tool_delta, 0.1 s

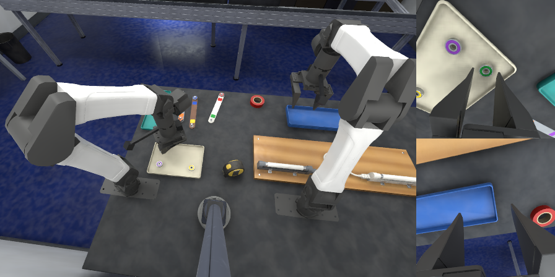R 358 512 451, -2 100 -2, -100 -2 10, 75. L -176 603 323, 0 100 0, -43 0 91, 36. Camera 630, 0 85 52, 100 0 0

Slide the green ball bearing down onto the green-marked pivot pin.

R500500500 L500500505500501500500
